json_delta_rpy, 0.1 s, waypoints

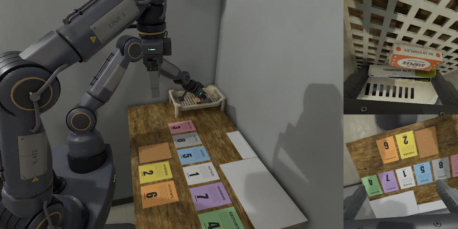R 376 25 1324, 0 0 -100, 0 100 0, 110. L 622 530 971, 63 30 -72, -41 91 2, 98. Base. Camera 406 -495 1572, 2 82 -57, 100 -4 -3

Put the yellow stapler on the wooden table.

{"right": {"position": {"x": -0.3, "y": -0.1, "z": 0.0}, "rotation": {"roll": 0.1, "pitch": -0.1, "yaw": 0.0}}, "left": {"position": {"x": 0.7, "y": 0.8, "z": 0.4}, "rotation": {"roll": -0.4, "pitch": 0.1, "yaw": 0.0}, "grip": 0.87}, "base": {"forward": -0.2, "left": -0.2, "turn_left": 0.0}}
